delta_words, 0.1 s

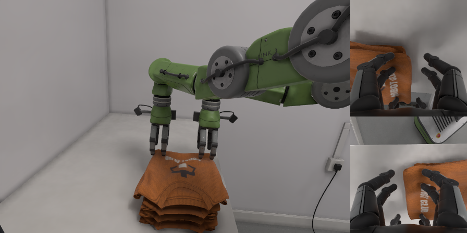R 128 334 644, 0 100 -5, -5 -5 -100, 57, tips 18 -37 147, 18 36 147, -18 36 147, -18 -36 147. L -32 334 650, 0 100 -5, 4 5 100, 62, tips 19 40 147, 18 -39 147, -18 -38 147, -18 39 147. Base. Camera 435, 2 32 95, 100 -7 0

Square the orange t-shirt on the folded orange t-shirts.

R up 16 tipaway 1 open 16t500492500i500509500m500509500r500491500 L up 16 tipaway 1 open 10t500505500i500494500m500494500r500506500 B500500500
